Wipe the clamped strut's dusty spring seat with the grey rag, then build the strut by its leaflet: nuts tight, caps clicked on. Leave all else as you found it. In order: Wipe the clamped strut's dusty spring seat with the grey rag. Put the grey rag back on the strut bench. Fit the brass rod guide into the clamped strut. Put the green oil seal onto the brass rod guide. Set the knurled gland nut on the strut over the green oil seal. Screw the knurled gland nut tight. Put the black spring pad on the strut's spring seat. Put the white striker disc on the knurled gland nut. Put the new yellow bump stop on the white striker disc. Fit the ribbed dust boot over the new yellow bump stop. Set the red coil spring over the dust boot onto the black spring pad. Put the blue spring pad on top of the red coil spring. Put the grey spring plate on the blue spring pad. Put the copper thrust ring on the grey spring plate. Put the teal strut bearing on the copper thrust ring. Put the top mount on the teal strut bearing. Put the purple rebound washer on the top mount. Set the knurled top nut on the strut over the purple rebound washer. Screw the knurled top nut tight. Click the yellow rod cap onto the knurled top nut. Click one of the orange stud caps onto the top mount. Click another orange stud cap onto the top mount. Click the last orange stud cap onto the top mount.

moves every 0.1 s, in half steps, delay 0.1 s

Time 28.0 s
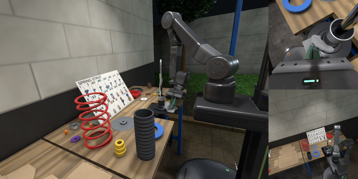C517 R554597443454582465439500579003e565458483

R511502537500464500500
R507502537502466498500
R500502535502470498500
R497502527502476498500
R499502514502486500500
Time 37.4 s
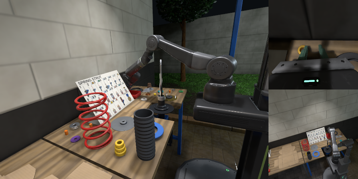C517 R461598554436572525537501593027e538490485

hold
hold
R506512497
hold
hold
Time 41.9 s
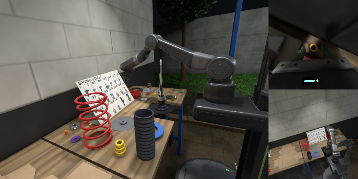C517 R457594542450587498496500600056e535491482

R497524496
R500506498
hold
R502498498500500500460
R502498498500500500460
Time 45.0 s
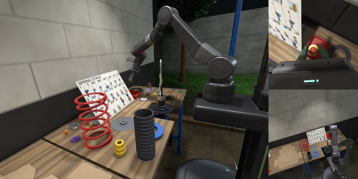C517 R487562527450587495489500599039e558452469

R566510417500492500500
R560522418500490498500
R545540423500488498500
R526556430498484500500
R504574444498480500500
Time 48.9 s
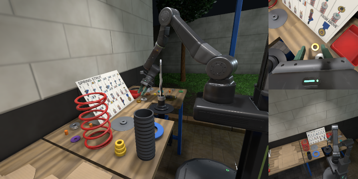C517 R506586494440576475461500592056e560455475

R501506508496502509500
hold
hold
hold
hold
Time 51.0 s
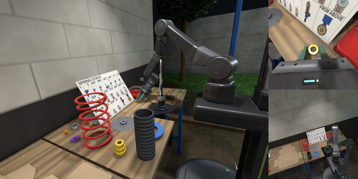C517 R500600494435571474463500593039e554468484

R502498498500500500490
hold
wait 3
R504468497500498500500
R509436494500496500500
R523412484500490500500
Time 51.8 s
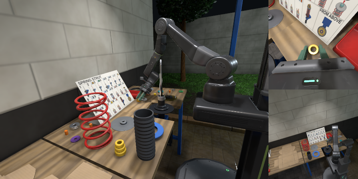C517 R501593493435571473461500592039e556463481

R536402475500484500500
R546396471500480500500
R553396468500478500500
R557396465498478500500
R558398463498478500500
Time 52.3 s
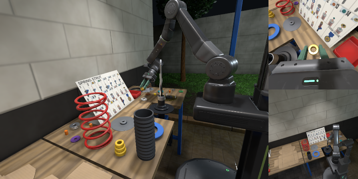C517 R512569487440571463447500585039e568446469

R560400461500478500500
R560400461500478500500
R560398461500478500500
R560398461500478500500
R557400457498478500500
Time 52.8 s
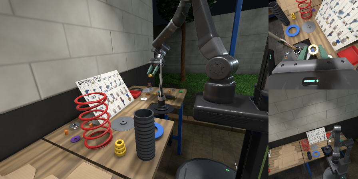C517 R528542477449571452431499573039e585431451

R554402453498476500500
R548402451500474500500
R542406450500472500500
R532420453498474500500
R523436461498478500500
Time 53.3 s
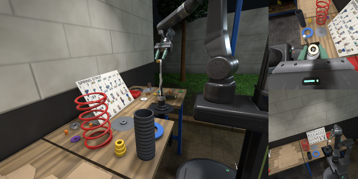C517 R541516464461571442417500555039e601423431

R513460473498484500500
R509482482498490500500
hold
R501498496
hold
hold
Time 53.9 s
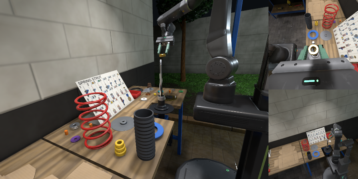C517 R544509459467571437411500546039e605422425

hold
R488498480
R478500459
R478500455
R483502464
R490522481
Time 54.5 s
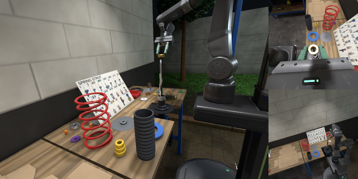C517 R540509451467571437411500546039e607421421

R497546494
R500574500
R500590502
R500586500
R502576500
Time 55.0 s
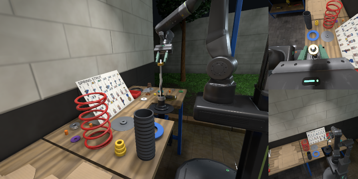C517 R539524450467570437411500546039e600422428

R502568500
R500568500
R502582498
R502600500
R500606500
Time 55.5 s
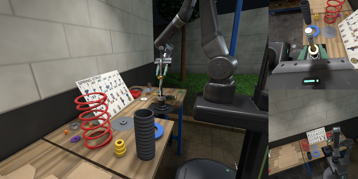C517 R539548450467570437411500546039e583429445

R500602500
R502584498
R502562500
R502542500
R502528500
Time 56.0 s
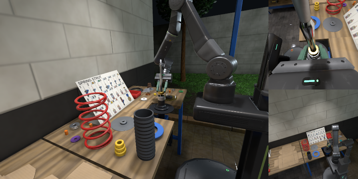C517 R539571450467570437411500547039e569441461

R502514498
hold
hold
hold
R502498498500500500517
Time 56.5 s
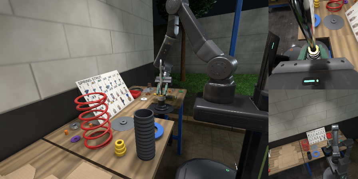C517 R539574450467571437412500547039e568442462

hold
hold
hold
hold
hold
hold
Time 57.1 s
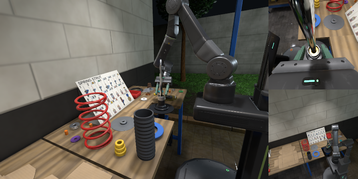C517 R539574450467571437412500547056e568442462

hold
R515488524
R530478551502498500500
R543480569500486500500
R550492574500474500500
R555506577500464500500
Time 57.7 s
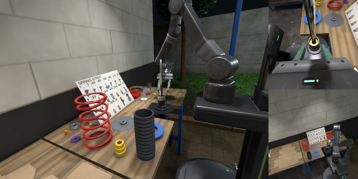C517 R546571462471571435409500540056e573441465

R558514575500456500500
R560520574500454500500
R561520576500452500500
R561520578502452500500
R561520578502452500500
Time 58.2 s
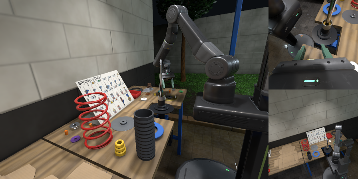C517 R562575483499570429400499501056e573451479

R561520576500452500500
R561522578500450500500
R560522581502450500500
R560520581502452500500
R560518581502452498500
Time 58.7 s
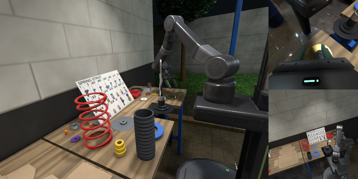C517 R580581508532571437411499454056e571464492

R558520581500450498500
R556520581500450500500
R556520583502452500500
R553518578502456500500
R547518569500460500500
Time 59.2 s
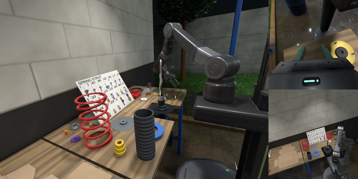C517 R594586528554570454436500424056e572471498

R534514553500468500500
R523510534502476500500
R511502516
hold
hold
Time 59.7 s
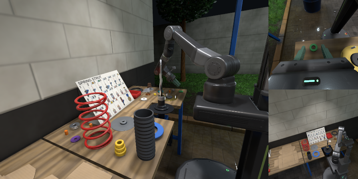C517 R601588539562571467453500412056e574475502

R500500498
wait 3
R511514492
R522532486500498502500
R526544485
R522546488500500500500
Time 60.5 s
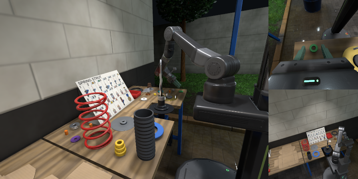C517 R603592538562571467454500411056e574477503

R513538492
R505528495
R502514498
hold
hold
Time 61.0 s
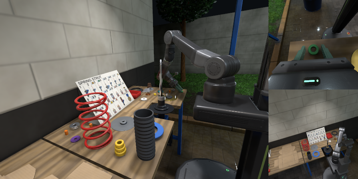C517 R606601537562571467454500411056e574483506

R500498498500500500481
hold
hold
hold
hold
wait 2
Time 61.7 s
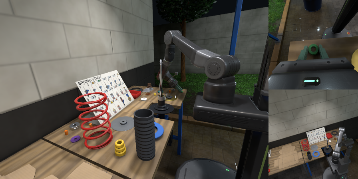C517 R606601537562571467454500411038e574483506

hold
R499468494500498500500
R496436487500494500500
R489414474502484500500
R483408460500476500500
R476408449500472500500
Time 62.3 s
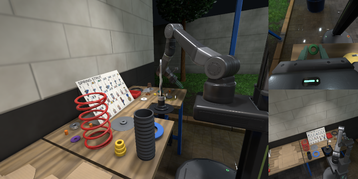C517 R603585532566571474464500407038e573467496

R474410446500468500500
R469412441500466500500
R464416439500468500500
R460420438500468500500
R456422435498468500500
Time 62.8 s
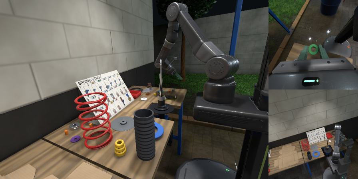C517 R594562516570571496494500400038e572445470

R453424433500468500500
R453426433500468500500
R451428434500468500500
R447428432498468500500
R445430433498470498500
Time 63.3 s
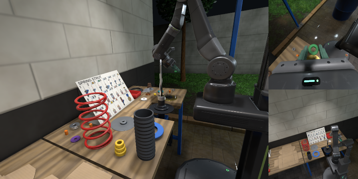C517 R582544500568571516522500403038e576432448

R445432433500470498500
R445432433500470500500
R443434431498468500500
R443436431498468500500
R441436432500468500500
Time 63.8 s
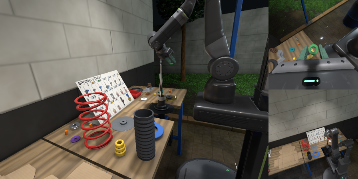C517 R567525482561571536551500414038e588424426

R441438432500466500500
R438442430500466500500
R439450432498466500500
R439462436498466500500
R447480445500466500500
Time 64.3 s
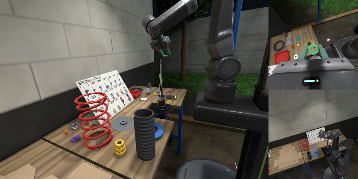C517 R551510463546571553576500435038e600422417

R455496453500468500500
R467506465500476500500
R478512478498484500500
R488510490
hold
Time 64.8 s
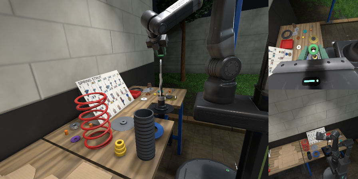C517 R541510453533571562589500453038e600422414

R500500500500500500500
hold
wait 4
R501500504
hold
hold
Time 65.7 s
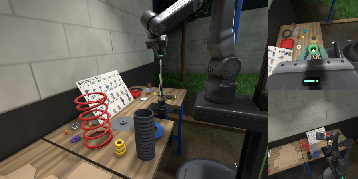C517 R541511453533571562589500454038e600422414

R502500500
hold
R502504500
R502522500
R500546500
R500572500
R500590500
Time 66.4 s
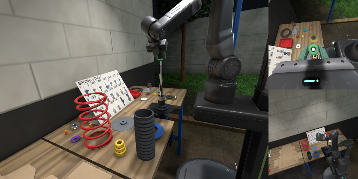C517 R541518453533571562589500453038e597422414

R500586500
R500576500
R502566500
R502566500
R502580500
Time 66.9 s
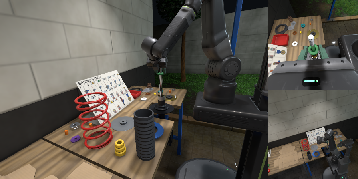C517 R541539453533571563588500453039e580426411

R502598500
R500606500
R500602502
R502582502
R502560500
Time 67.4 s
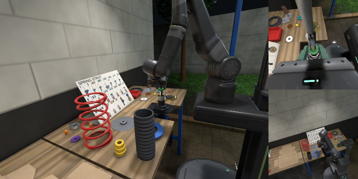C517 R541568453533570563588500453039e551440408

R502542500
R502528500
R502514500
hold
hold
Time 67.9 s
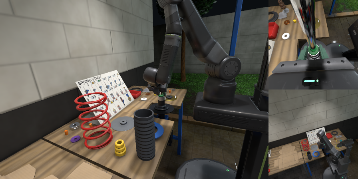C517 R541574453533571562588500453039e544445407

hold
hold
R502500502500500500517
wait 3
R502498500
hold
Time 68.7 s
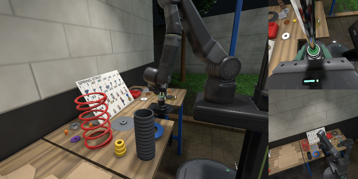C517 R541575453533571562588500453056e544445408

hold
hold
R488486478
R470472457500500500518
R449456454
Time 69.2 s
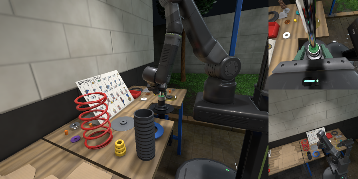C517 R539573450533571562589500453056e545445406

R429444470500498500500
R413436493
R405434515500496500500
R406436542500494500500
R412438561502494500500
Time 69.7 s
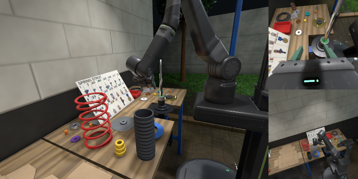C517 R514555448531571563590499456074e551441406

R416442574502494502500
R419444580502492502500
R424446585502490500500
R426450587502490500500
R427452591500490502500
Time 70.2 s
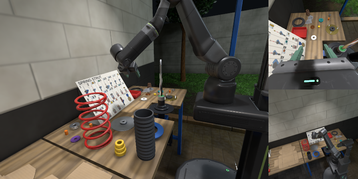C517 R494541467528570565592499462074e548442415

R427454593500490502500
R427458593502490500500
R426460593502490500500
R424466595500488502500
R426472595500488502500
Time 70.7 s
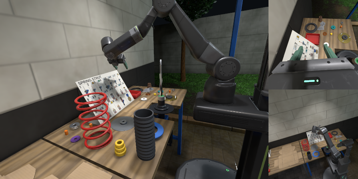C517 R473530492522571567595499470074e540449427

R431480588502488502500
R437488579502488502500
R452494560500492500500
R467500541500494500500
R484500521
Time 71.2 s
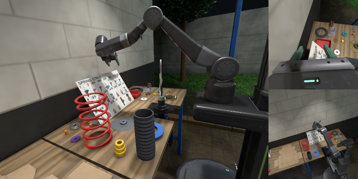C517 R456526513516571569598499478074e530462438

hold
hold
hold
hold
R502500500
B500502500
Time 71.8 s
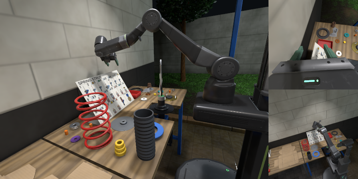C517 R455526514515571569598500479074e528465439

B499508500
B499516500
B498526501
B497534501
B496542501
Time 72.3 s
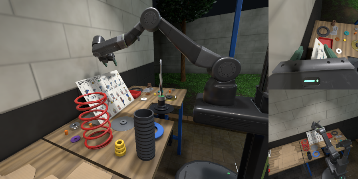C517 R451526507515571569598500480074e526465433

B496548501
B495554501
B495559501
B495564501
B494567502
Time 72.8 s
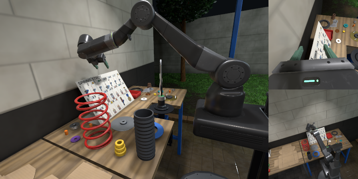C517 R438526476514571569598500480074e511465401

B494568502
B494569501
B494569501
B494568501
B494565502
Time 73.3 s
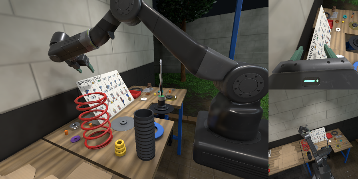C517 R422526441514571569598500480074e496465366

B495561502
B495556501
B496551501
B496545501
B497537501
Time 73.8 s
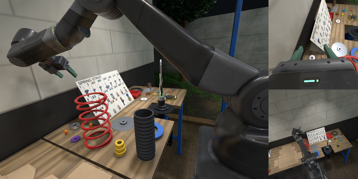C517 R410526414514571570598500481074e486465343

B497529500
B498521500
B499513500
hold
hold
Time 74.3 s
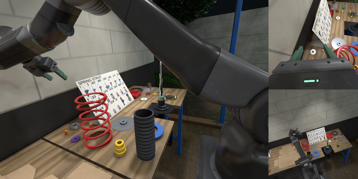C517 R405526403514571570598500481074e480465329

hold
hold
hold
hold
hold
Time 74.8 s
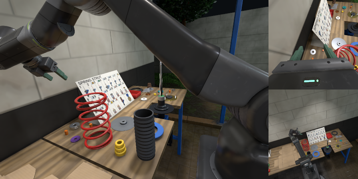C517 R405526403514571570598500481074e480465329

R501528504
R499560506
R498590511
R498604513
R498614513500502502500
R496614513
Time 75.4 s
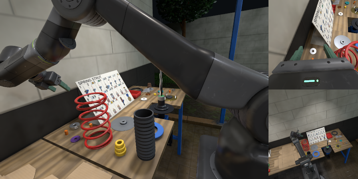C517 R404547406514571569598500481074e474475332

R496614513
R496612513
R498604511
R498590509
R499566506
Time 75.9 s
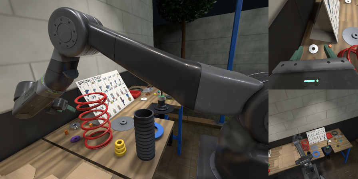C517 R403578409514570570598500480074e467492336

R501544506
R501520504
hold
hold
R502498500
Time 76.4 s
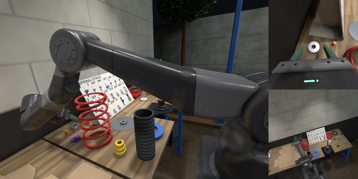C517 R402586410514570570598500480074e465497337

hold
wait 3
R504496499
hold
hold
hold
